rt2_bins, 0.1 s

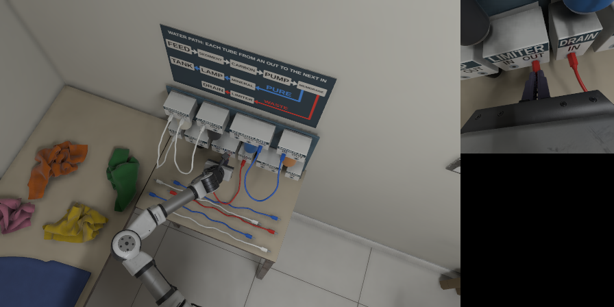R 883 89 84, 71 -9 -70, -12 -99 0, 4. Base. Camera 302 -86 1535, 39 10 -91, 24 -97 -1

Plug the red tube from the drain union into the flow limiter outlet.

0 122 129 128 128 128 128 255 128 128 128
